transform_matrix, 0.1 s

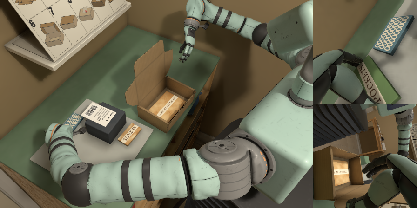R 508 -169 999, 16 42 -89, -73 66 18, 57, tips 13 5 104, 18 74 105, 3 74 105. L 603 405 836, 2 0 -100, -100 -5 -2, 81, tips 13 16 101, 18 -93 103, 3 -93 105. Base. Camera 4 512 1695, 43 -46 -77, -70 -71 3
right matrix: -0.667 -0.727 0.163 0.508 -0.621 0.663 0.417 -0.169 -0.411 0.177 -0.894 0.999; gripper: 0.057; thumb: 0.013 0.005 0.104; index: 0.018 0.074 0.105; middle: 0.003 0.074 0.105
left matrix: 0.045 -0.999 0.020 0.603 -0.999 -0.045 0.000 0.405 0.001 -0.020 -1.000 0.836; gripper: 0.081; thumb: 0.013 0.016 0.101; index: 0.018 -0.093 0.103; middle: 0.003 -0.093 0.105
base: 0.000 0.000 0.000

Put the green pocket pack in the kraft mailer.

right matrix: -0.667 -0.727 0.163 0.509 -0.622 0.663 0.416 -0.169 -0.411 0.177 -0.894 0.999; index: 0.018 0.075 0.105
left matrix: 0.045 -0.999 0.014 0.602 -0.999 -0.045 0.000 0.405 0.001 -0.014 -1.000 0.837; thumb: 0.013 0.002 0.104; index: 0.018 -0.082 0.106; middle: 0.003 -0.085 0.106
